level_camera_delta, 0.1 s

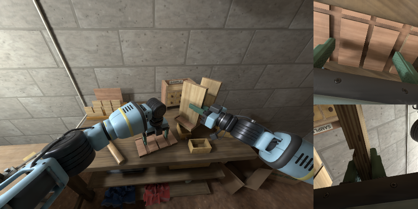R 172 281 401, -63 1 77, -77 0 -63, 18. L -4 475 363, 0 100 0, 93 0 37, 109. Base. Head -4 35. Camera 1332, 0 57 82, 100 0 0

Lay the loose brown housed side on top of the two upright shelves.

R500499499501500499482 L500501500 B500500500 E501500
